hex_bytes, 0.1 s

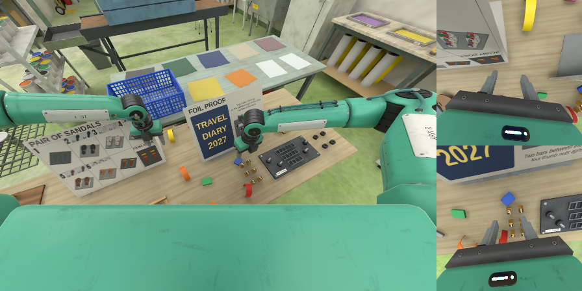R 118 578 330, -1 100 0, 88 1 47, 50. L -283 547 369, 0 100 0, 99 0 17, 52. Base. Head 0 57. Camera 1507, 0 84 54, 100 0 0

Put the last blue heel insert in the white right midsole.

8017FB7FE8008008008B87FF7FA80180080080086D81F7B77F4800800
